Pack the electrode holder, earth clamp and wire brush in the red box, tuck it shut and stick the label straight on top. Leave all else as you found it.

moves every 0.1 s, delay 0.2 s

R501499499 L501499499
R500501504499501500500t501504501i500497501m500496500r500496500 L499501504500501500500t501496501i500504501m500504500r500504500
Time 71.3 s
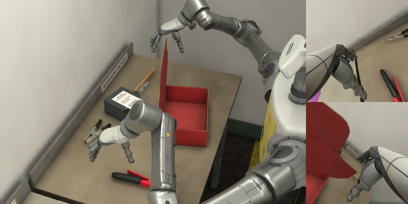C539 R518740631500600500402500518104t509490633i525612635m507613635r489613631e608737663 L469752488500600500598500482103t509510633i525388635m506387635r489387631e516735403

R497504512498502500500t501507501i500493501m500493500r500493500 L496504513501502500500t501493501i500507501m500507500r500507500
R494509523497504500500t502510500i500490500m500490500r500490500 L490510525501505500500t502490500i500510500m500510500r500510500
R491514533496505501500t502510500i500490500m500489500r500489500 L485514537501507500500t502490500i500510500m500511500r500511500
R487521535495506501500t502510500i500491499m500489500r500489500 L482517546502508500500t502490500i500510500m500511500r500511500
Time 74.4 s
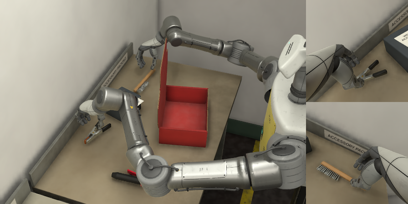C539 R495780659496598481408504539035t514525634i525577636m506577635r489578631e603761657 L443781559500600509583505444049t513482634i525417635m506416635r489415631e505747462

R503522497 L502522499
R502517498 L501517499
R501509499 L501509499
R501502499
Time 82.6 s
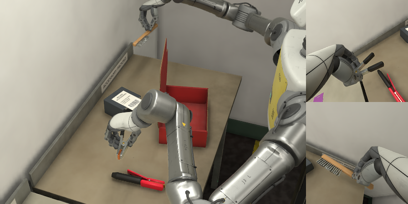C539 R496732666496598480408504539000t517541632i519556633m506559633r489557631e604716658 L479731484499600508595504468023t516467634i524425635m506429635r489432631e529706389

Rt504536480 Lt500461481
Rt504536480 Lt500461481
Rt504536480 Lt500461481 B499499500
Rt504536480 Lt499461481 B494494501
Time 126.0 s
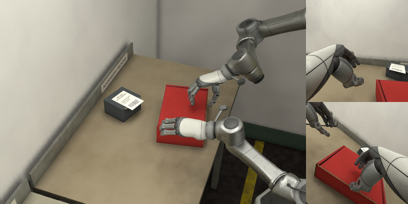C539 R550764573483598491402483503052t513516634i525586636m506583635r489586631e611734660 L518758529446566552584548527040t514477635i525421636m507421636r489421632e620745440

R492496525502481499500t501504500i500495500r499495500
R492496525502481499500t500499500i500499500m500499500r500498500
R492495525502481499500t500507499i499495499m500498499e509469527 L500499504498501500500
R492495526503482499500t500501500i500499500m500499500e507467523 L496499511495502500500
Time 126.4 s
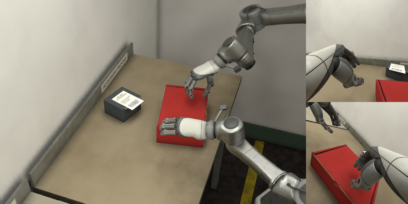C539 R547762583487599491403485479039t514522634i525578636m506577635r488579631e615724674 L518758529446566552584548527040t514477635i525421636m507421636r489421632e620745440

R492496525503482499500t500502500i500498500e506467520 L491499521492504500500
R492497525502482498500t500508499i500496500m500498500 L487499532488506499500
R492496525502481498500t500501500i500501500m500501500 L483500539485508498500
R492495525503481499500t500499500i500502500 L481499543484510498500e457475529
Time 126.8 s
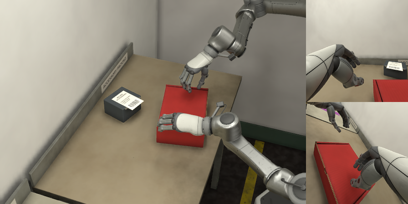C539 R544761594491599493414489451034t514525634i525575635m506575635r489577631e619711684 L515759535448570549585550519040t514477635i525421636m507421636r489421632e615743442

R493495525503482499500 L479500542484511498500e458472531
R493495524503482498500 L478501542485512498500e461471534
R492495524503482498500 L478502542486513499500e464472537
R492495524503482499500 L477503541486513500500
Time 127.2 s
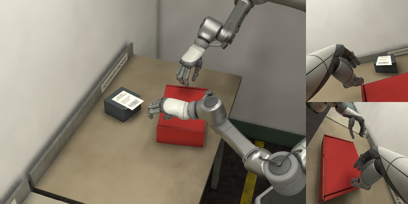C539 R541760603495600494427492432034t515526634i525576635m506576635r489577631e620697689 L508760550455580540587550499040t514477635i525421636m507421636r489421632e599734453

R493496523503481499500 L476506541487514501500
R493496523503481498500 L475508541488515502500
R494496522503481498500 L475509540490516503500
R494496520503482499500 L476510538492516504500
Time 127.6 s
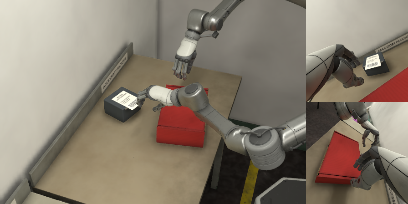C539 R537758615498600498451497413035t514525634i525576635m506576635r489577631e618687688 L497763569463588530583546469040t514477635i525421636m507421636r489421632e586723469

R496496517502485499500 L481510531495513505500
R497497513502489499500 L487508522497510505500
R499497507502493499500 L493505512499506503500
hold
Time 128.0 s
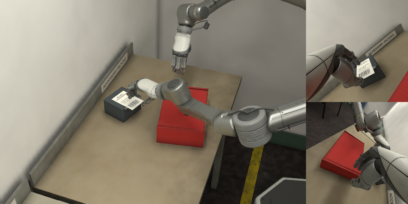C539 R534757624500600500472500404035t514525634i525576635m506576635r489577631e616688686 L487768584464589528572546448040t514477635i525421636m507421636r489421632e580719488

hold
hold
L501499499
hold
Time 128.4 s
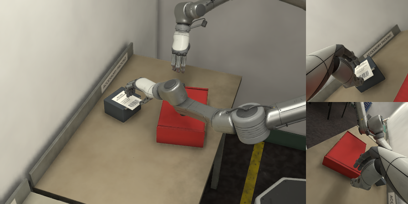C539 R533756625500600502476502403035t514525634i525576635m506576635r489577631e614688685 L486768586463588529570547445040t514477635i525421636m507421636r489421632e579720492

L501500499
L501506499
L501513499
L499517501
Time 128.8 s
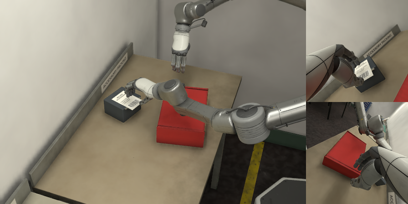C539 R533756625500600502476502403035t514525634i525576635m506576635r489577631e614688685 L486769586463588529570547446040t514477635i525421636m507421636r489421632e579720493

L496517504
L493510507
L492503508t501495500i500504500m500502500r500502500
L495498504t501492500i500507500m500505500r500506500
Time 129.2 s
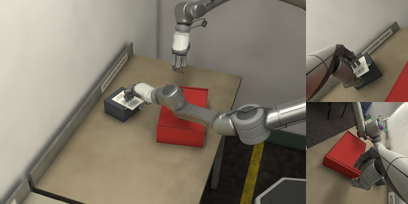C539 R533756625500600502476502403035t514525634i525576635m506576635r489577631e614688685 L485775587463588529570547446040t514477635i525421636m507421636r489421632e581725497

Lm500505500
L503498496t501494500i500507500m500506500r500506500
L504498496t501495500i500507500m500506500r500506500
L503498496t501495500i500507500m500506500r500506500
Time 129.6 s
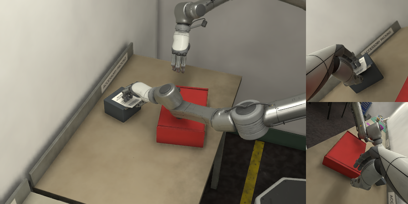C539 R533756625500600502476502403035t514525634i525576635m506576635r489577631e614688685 L482776589463588529570547446028t515471635i525427636m507425636r489426632e581725503

L503497497t501495500i500507500m500506500r500506500
L503497497t501495500i500507500m500506500r500506500
L503498497t501495500i500507500m500506500r500506500
L504498497t501495500i500503499m500506500r500506500
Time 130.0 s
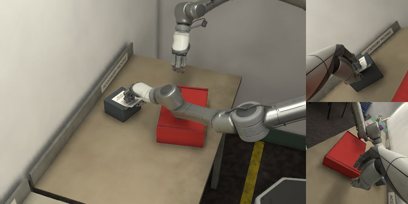C539 R533756625500600502476502403035t514525634i525576635m506576635r489577631e614688685 L483776588463588529570547446013t516464635i525436636m507433636r489433632e581725501

L504498496t501494500m500506500r500506500
L504499496t501496499m500501499r500506500
L503499496t500494498i498509498m499504497r500506499
L502497497t500495498i498510498m499506497r500504498
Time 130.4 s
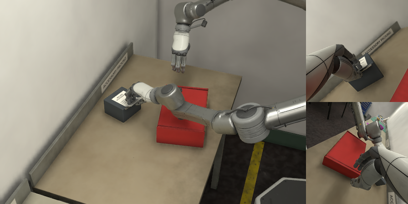C539 R533756625500600502476502403035t514525634i525576635m506576635r489577631e614688685 L483775588463588529569547446006t517459635i526437636m507436637r489440632e581725499

L502495498t500495498r500505498
L501494499500500500500t500496498m500503499
L500494499t500494498i499508497m500502499r500503499
L500494499t500493498i499509497m500502499
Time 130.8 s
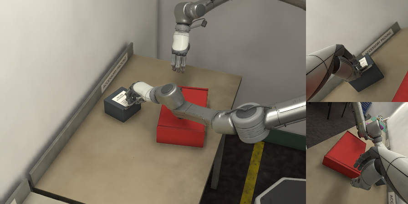C539 R533757625500600502476502403035t514525634i525576635m506576635r489577631e615688685 L483774588463588529569547446000t517456634i525440636m506440635r489442632e581725498

L499494499t500492498m500502499
L500495499t499492497i498509497
Lt499491497i498510496m500503499
Lt499491497i498511496m500504499
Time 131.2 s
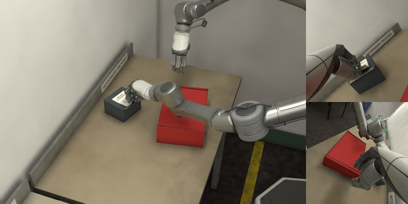C539 R533756625500600502476502403035t514525634i525576635m506576635r489577631e614688685 L483772588463588529569547445000t518455633i526441636m506440635r489445631e580723499

L501498498t499490496r500501500
L500492499t499488495i497512495
L499486501t499487495m500504498
L497480502t499487495i497512495r500501499e492479505
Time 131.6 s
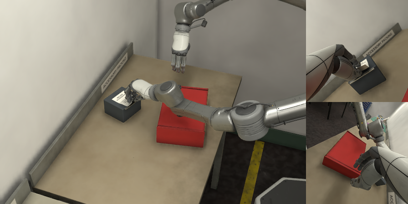C539 R533756625500600502476502403035t514525634i525576635m506576635r489577631e614688685 L482772588463588529569547446000t518454633i526442636m507441635r489445631e580722499

L497476503t499488496e491477506
L497472502501500501500t499488496e493479503
R501499499 L499470502502500502500t498488496i497510497m499505498e496486500
L502470500505500506500t498488495r500499500
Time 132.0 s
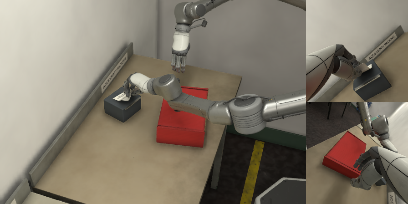C539 R533756625500600502476502403035t514525634i525576635m506576635r489577631e614689685 L481763590463588529569547446000t518454633i526443635m507441635r489446630e578716499

L509471498508500510500t498488495
L522478493509496513500t498487495i498510496
L536484490509492514500t498487495m500504498
L547492489507489513500t498487495e533561482
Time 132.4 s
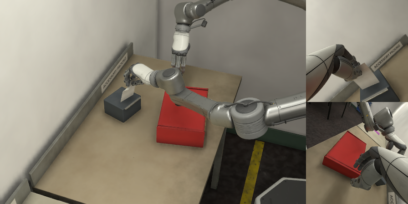C539 R533757625500600502476502403035t514525634i525576635m506576635r489577631e614688685 L482751590454581535564558450000t518455633i524444636m506441635r489445630e578716494

L554498490506487512500t498487495e534555488
L557502491505486511500t497487495
L557504491504486510500t497487495
L557505491504486509500t497487495e536542503
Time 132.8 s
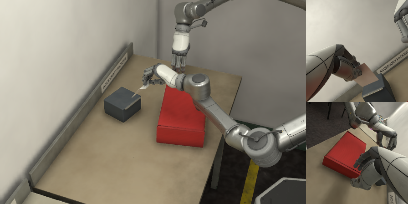C539 R533756625500600502476502403035t514525634i525576635m506576635r489577631e614689685 L501748586435569533560573466000t518455633i525444636m506441635r489445630e590739485

L557505491504486509500t497487495e536538505
L554504491504486509500t497487495e535534508
L550504492504487508500t496487495e532529510
L540503494503490507500t496487495e525521509
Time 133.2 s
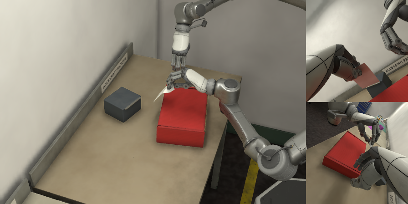C539 R533756625500600502476502403035t514525634i525576635m506576635r489577631e614689685 L523749582422558523555582482000t518455633i525444636m506441635r489445630e605757485

L528503495502493505500t496487495e517514507
L515501497501496502500t496487495
Lt496487495
Lt495487495
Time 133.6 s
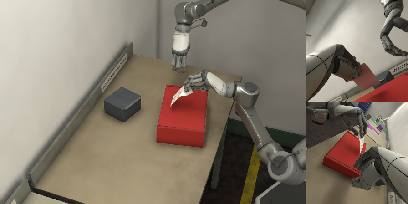C539 R533756625500600502476502403035t514525634i525576635m506576635r489577631e614689685 L537750579415550515549587492000t518455633i525444636m506441635r489445630e616766487

L501500499t495488495
Lt495488495
Lt495488495
L501499498t495487495
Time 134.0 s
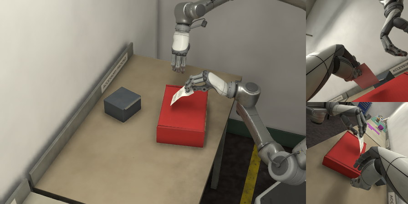C539 R533757625500600502476502403035t514525634i525576635m506576635r489577631e614689685 L538750579415550514550586492000t518455633i525444636m506441635r489445630e617767488

L501500497t494487495
Lt494487495
Lt494488495
Lt494488495i499509496
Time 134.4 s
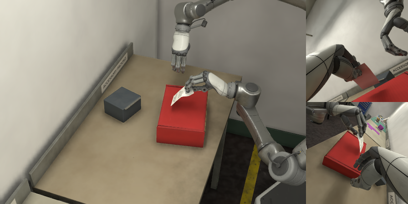C539 R533756625500600502476502403035t514525634i525576635m506576635r489577631e614689685 L538751579415550514550586492000t518455633i524444636m506441635r489445630e617767487

Lt494488495
L501502499501499499500t494487495
L501508498503498497500t494487495i498508497
L503515498504497495500t494488495
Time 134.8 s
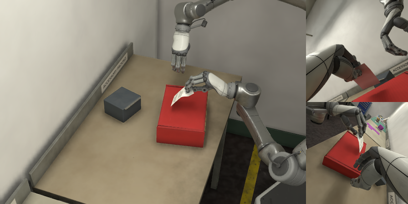C539 R533756625500600502476502403035t514525634i525576635m506576635r489577631e614689685 L538751579415550514550586492000t518455633i526444636m506441635r489445630e617767487

L506520498504497493500t494488495
R500499494 L509522497502498492500t494488495
R499500485e492499492 L511521497500499491500t494488495e509505500
R497501472500500501500e488501487 L510519497499500491500t494488495
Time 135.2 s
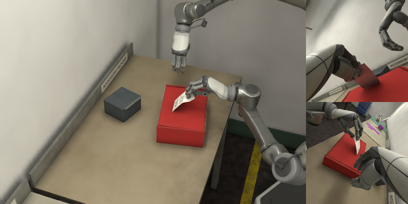C539 R533757625500600502476502403035t514525634i525576635m506576635r489577631e614689685 L539758578419557513557582498000t518455633i526444636m506441635r489445630e621770490

R496502459e484502482 L508517498499500491500t494488495
R495503450500500502500e480504477 L505514498499500492500t494488495
R494504446e476505471 L503510499499500493500t494488495
R493504444500500502500e477505469 L502506499499500495500t494488495
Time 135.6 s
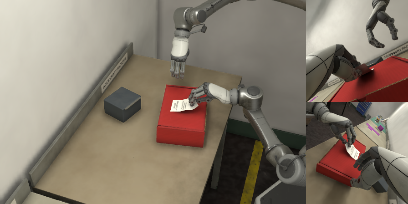C539 R532758612500600502476502403035t514525634i525576635m506576635r489577631e610689680 L543767578426566512567574497000t518455633i526444636m506441635r489445630e625771489

R493503443500500502500e478506467 Lt494488495
R497508448500500502500e481508469 Lt494488496
R503517457500500502500e486510475 Lt494488496
R507523471500500502500 Lt494488495
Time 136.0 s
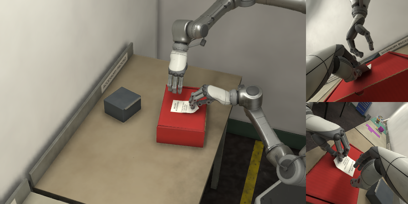C539 R528760589498600502476501403035t514525634i525576635m506576635r489577631e601690668 L543769578430571512571570497000t518455633i526444636m506441635r489445630e625772490

R508523486 Lt494488495
R507520497 Lt494488495
R505517500 Lt494488495
R502511500 Lt494488495
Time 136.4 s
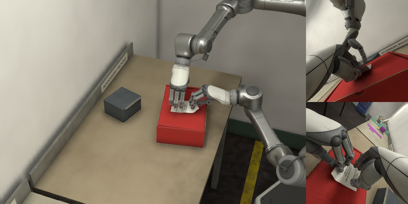C539 R530769579496600502476501403035t514525634i525576635m506576635r489577631e597694661 L544769578430571512571570497000t518455633i526444636m506441635r489445630e625773490

Lt494488495
Lt494488495
R501506502 Lt494488495
Ri500503501 Lt494488496
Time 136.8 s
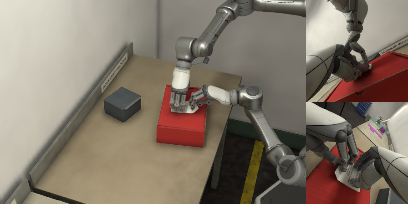C539 R530771579496600501476500403034t514525634i525574635m506576635r489577631e597697661 L544769578430571512571570497000t518455633i526444636m506441635r489445630e625772490

Ri500504501 Lt497494498i499504498m500502499
Ri500504502 Lt500499500i500499500m500500501
Lt500501500m500499500r500499500
Ri501505502
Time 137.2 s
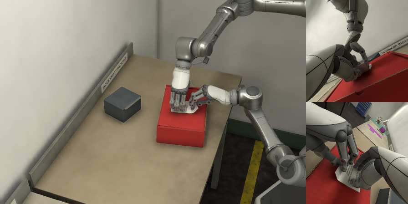C539 R530771579496600501476500403034t514525634i525574634m506576635r489577631e597697661 L544769578430571512571570497000t518455633i526444636m506441635r489445630e625772490

Lt500501500i500499500m500499499r500498500
Ri501506501 Lt500502500m500498500r500498500
Lt499506500i500495500m500495500r500495500
R502506501 Lt499509500i500492500m500495500r500492501
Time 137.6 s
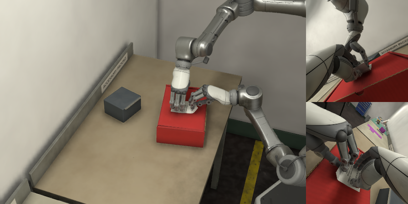C539 R530771579496600500476499403034t514525634i525574635m506576635r489577631e597697661 L543769578430571512571571497000t517457634i526442636m506440635r489443630e625772490

Ri500506502 Lt498510500i499493500
Lt498511501r500495501
Ri500507502
L500500499t500500501
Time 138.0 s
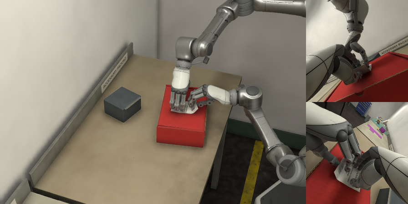C539 R530771579496600501476500403034t514525634i525575635m506576635r489577631e597697661 L543769578430571512571571497012t516464633i525435636m506435635r489436631e625772490

Ri500507501 L500500499t501496500
L502498499
L504497498
L505497498t500499500r499501499
